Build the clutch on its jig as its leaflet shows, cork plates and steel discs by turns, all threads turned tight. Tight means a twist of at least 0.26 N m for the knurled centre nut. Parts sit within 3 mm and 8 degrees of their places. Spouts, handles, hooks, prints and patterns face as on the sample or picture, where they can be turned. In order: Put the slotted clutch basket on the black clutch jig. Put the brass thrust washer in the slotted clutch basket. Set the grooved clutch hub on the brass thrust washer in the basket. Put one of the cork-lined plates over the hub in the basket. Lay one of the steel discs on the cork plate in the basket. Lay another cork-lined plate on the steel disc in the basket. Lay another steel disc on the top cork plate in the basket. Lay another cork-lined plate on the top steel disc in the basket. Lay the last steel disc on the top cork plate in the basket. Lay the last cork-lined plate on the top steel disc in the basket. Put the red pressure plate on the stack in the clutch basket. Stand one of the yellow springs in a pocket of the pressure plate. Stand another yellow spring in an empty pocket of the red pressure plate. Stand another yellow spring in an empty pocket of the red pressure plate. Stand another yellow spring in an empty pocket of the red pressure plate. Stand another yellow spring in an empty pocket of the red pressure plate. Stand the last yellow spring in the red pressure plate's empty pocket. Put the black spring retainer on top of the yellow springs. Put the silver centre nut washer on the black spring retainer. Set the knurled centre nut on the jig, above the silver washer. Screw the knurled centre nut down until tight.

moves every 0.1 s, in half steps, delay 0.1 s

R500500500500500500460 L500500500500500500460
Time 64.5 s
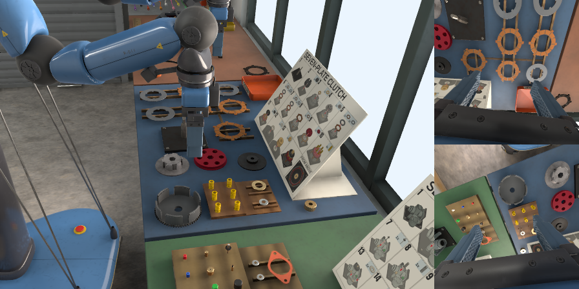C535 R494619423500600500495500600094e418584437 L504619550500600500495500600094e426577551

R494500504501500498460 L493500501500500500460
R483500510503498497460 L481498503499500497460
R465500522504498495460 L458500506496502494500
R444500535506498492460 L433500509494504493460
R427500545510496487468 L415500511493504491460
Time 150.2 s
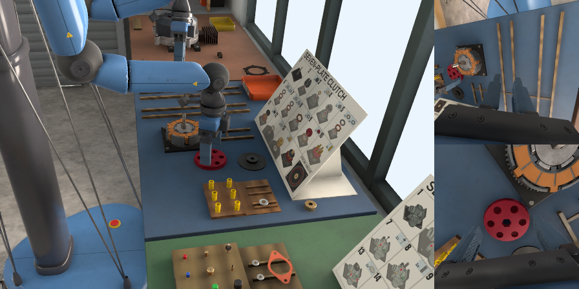C535 R503670482500600500527500596094e429592458 L475638559497594466507534594024e400593560

R500524500
R500516500
hold
R500502500
R500500500
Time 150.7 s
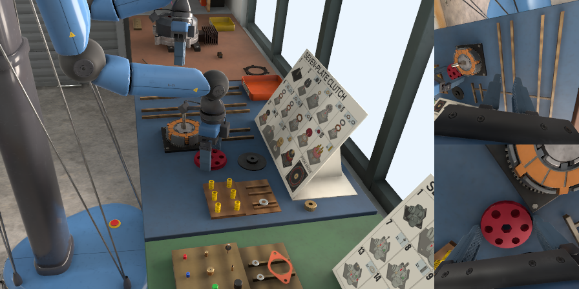C535 R503675482500600500527500596094e431592458 L475638559497594466507534594024e400593560

hold
R500500500500500500460
R500500500500500500460
R500498500500500500460
hold
R498500499500500500460
R500500500500500500490
R500498500500500500490
R500490500500500500490
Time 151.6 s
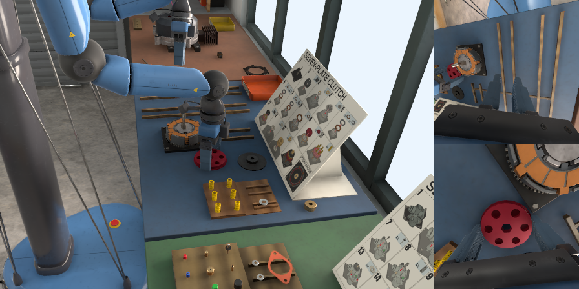C535 R503675482500600500527500596088e431592458 L475638559497594466507534594024e400593560

R499476502
R497456503
R495436507
R489422515
R479416524
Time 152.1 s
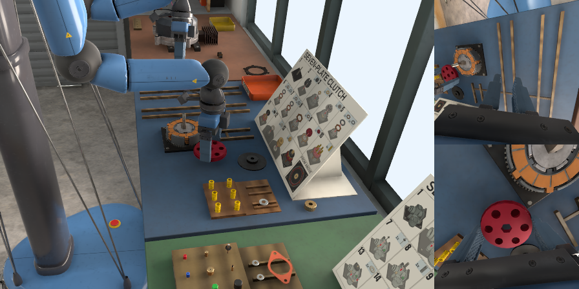C535 R503665483500600500527500596088e428592457 L475638559497594466507534594024e400593560

R469426537500498500500
R461444551499494502500
R451468564499492502500
R446486570502494501500
R448500565502494501500
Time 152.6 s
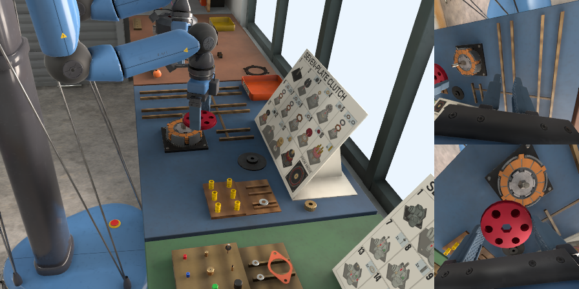C535 R493648495500600499523501597088e423593456 L475638559497594466507534594024e400593560

R455506555502494501500
R469510537
R484510522500498500500
R494506508
R499502502
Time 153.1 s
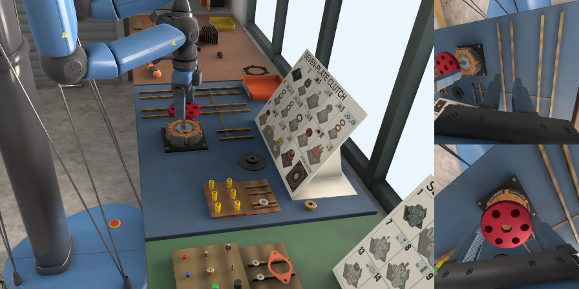C535 R483650507500600500519500598088e421593456 L475638559497594466507534594024e400593560

hold
hold
R500510500
R500522500
R500534500
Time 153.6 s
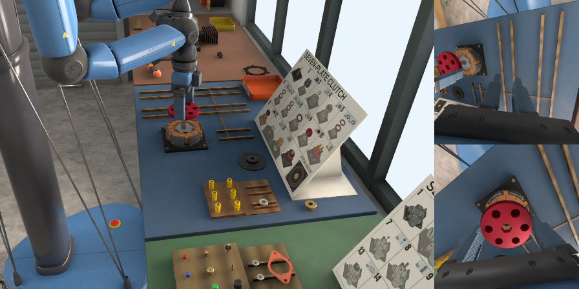C535 R483651507500600500519500598088e421593456 L475638559497594466507534594024e400593560

R500544500
R500540500
R500530500
R498522499
R498516499
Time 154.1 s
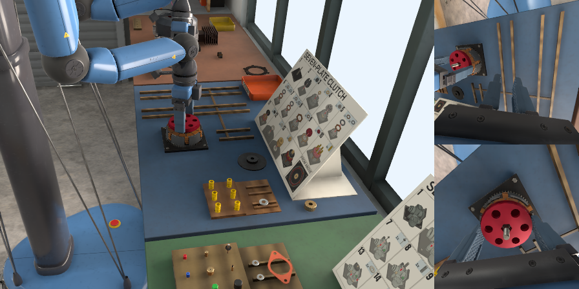C535 R483662507500600500519500598088e422593457 L475638559497594466507534594024e400593560

R500510500
hold
hold
R498500499500500500510
hold
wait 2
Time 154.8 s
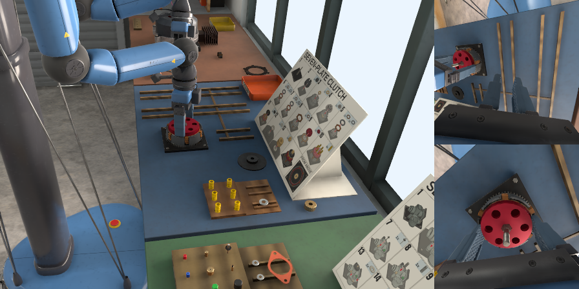C535 R483664507500600500519500598088e422593457 L475638559497594466507534594024e400593560

hold
hold
R500498500
R500486500
R502470496
R505450487
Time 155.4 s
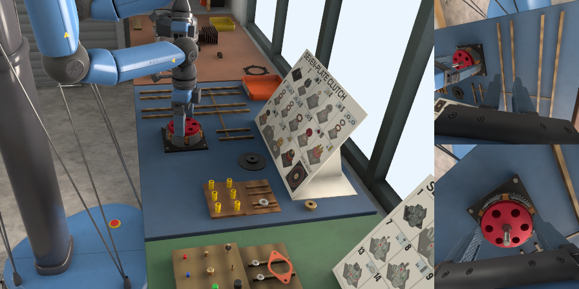C535 R482663507500600500519500598094e422593457 L475638559497594466507534594024e400593560

R510438472500498500500
R518448447500492500500
R528468425500486500500
R532496409500482500500
R535516402500480500500
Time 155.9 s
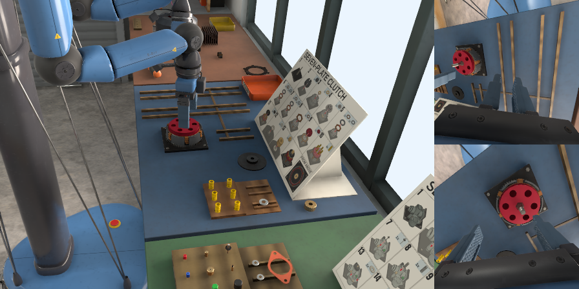C535 R488650494500600501512499599094e418593454 L475638559497594466507534594024e400593560

R536530400498482499500
R536536400498482499500
R535538402498482499500
R535538402498482499500
R533536407498484499500
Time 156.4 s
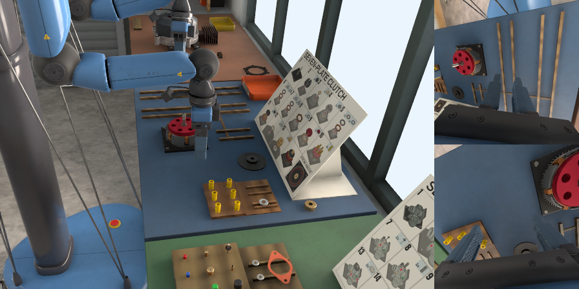C535 R497658469500600501496499600094e419593454 L475638559497594466507534594024e400593560

R528530419498486499500
R521522441498490499500
R513514464498494499500
R507506483
R502502494
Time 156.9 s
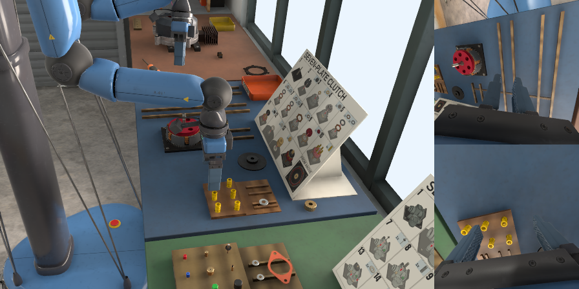C535 R504665451500600501484499599094e425593454 L475638559497594466507534594024e400593560

hold
hold
R500500500500500500460
R500500500500500500460
R500498500500500500460
hold
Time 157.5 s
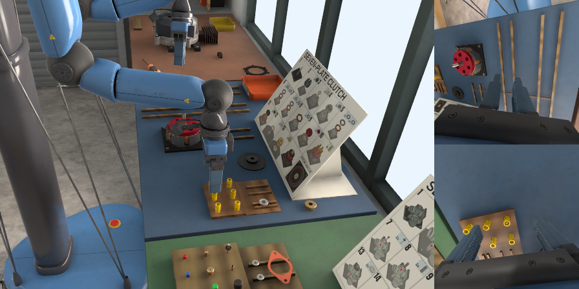C535 R504665450500600500484500599094e425593454 L475638559497594466507534594024e400593560

R500500500500500500460
R500500500500500500460
R500500500500500500461
hold
hold
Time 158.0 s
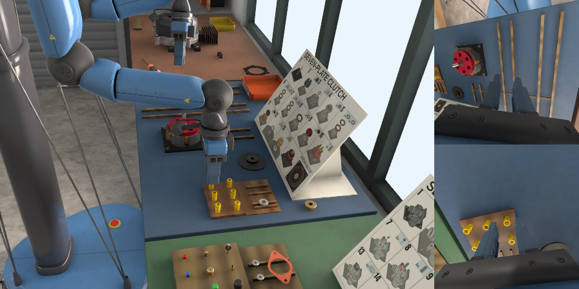C535 R504665450500600500484500599025e425593454 L475638559497594466507534594024e400593560

hold
hold
R499506502
R499512502
R500520500
R500526500
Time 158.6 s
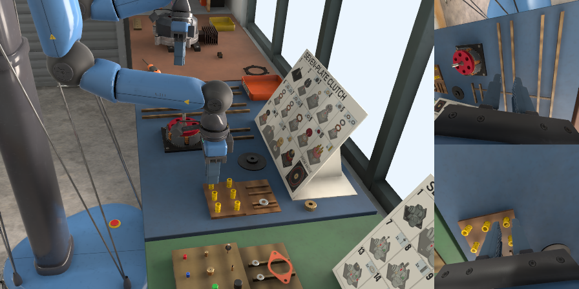C535 R504666450500600500484500599022e426593454 L475638559497594466507534594024e400593560

R500524500
R500516500
R500508500
hold
hold
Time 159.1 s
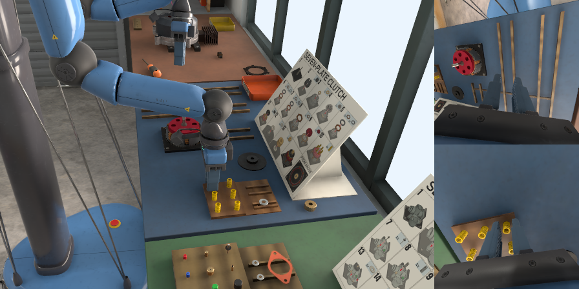C535 R504672450500600500484500599022e427592454 L475638559497594466507534594024e400593560

R500498500498500499478
hold
R500500500500500500500
hold
hold
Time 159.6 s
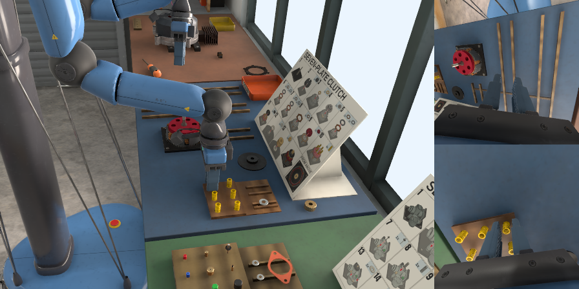C535 R504672450500600500484500599018e427592454 L475638559497594466507534594024e400593560

hold
R500496500
R498486504
R494476508
R488462528
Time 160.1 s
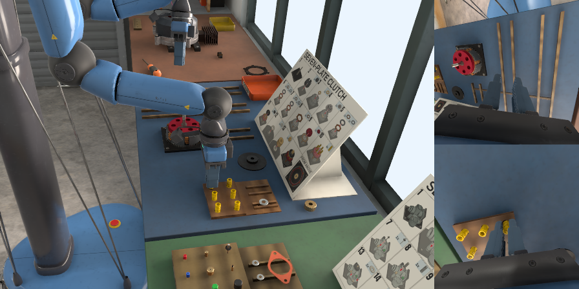C535 R504670451500600500484500599012e426593454 L475638559497594466507534594024e400593560

R480450548
R471448568
R465452583
R463460591
R463466593
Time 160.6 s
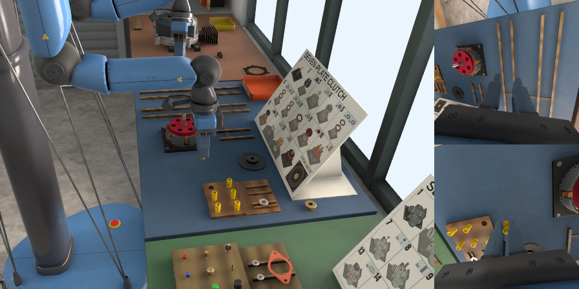C535 R496657467500600499484501599012e418593454 L475638559497594466507534594024e400593560

R462468595
R462468595
R462468595
R462470595
R465472592
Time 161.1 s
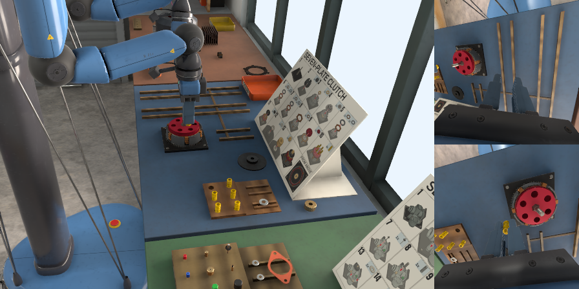C535 R486648493500600499484501599012e416593453 L475638559497594466507534594024e400593560

R466478585
R471496573
R479520554
R487548531
R496562516
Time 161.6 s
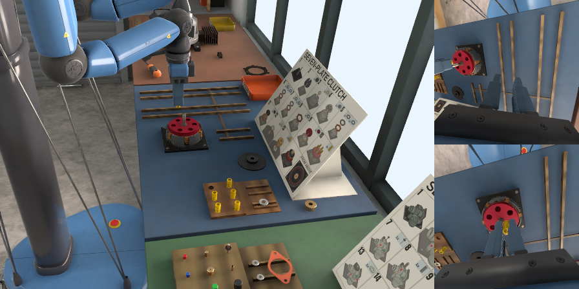C535 R478648512500600499484501599012e421593456 L475638559497594466507534594024e400593560

R499552506
R500534500
R498516499
R498504499
hold
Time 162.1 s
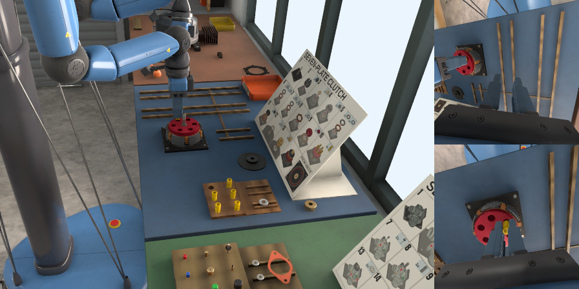C535 R477658513500600500484500599012e422593457 L475638559497594466507534594024e400593560

hold
R502506501
R502512501
R500514500
R500512500
R500508500
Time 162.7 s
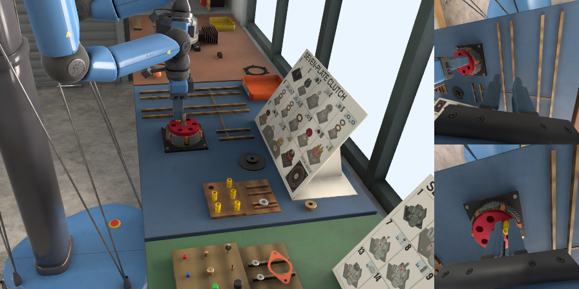C535 R477660513500600500484500599012e422593457 L475638559497594466507534594024e400593560

hold
hold
R498500499500500500510
hold
hold
hold
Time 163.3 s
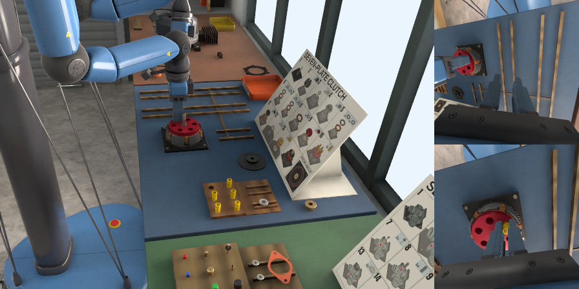C535 R477661514500600500484500599016e422593457 L475638559497594466507534594024e400593560

hold
hold
R502494494
R502482494
R502458494
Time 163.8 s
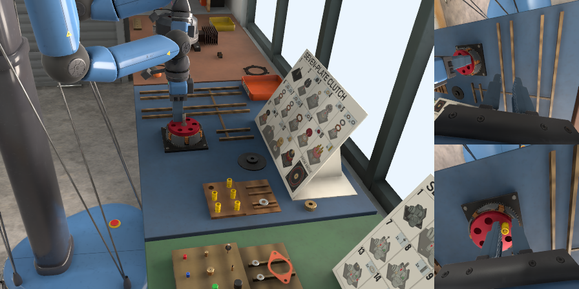C535 R477661514500600500484500599021e422593457 L475638559497594466507534594024e400593560

R503432493
R507428488
R514440478 L500500500
R525464461
R537494440
